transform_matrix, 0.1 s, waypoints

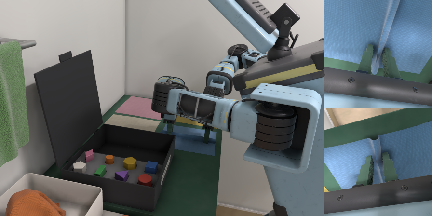R 355 -137 13, 1 0 -100, -31 95 0, 19. L 512 -88 13, 0 0 -100, -31 95 0, 19. Base. Camera -6 925 629, 45 -80 -40, -86 -51 6
right matrix: -0.952 -0.306 0.010 0.355 -0.306 0.952 0.003 -0.137 -0.010 0.000 -1.000 0.013; gripper: 0.019
left matrix: -0.949 -0.314 0.005 0.512 -0.314 0.949 0.001 -0.088 -0.005 -0.001 -1.000 0.013; gripper: 0.019
base: 0.000 0.000 0.000

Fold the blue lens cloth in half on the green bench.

right matrix: -0.953 -0.304 0.002 0.355 -0.304 0.953 0.004 -0.138 -0.003 0.003 -1.000 0.011; gripper: 0.018
left matrix: -0.949 -0.316 -0.007 0.512 -0.316 0.949 0.003 -0.087 0.006 0.005 -1.000 0.010; gripper: 0.018
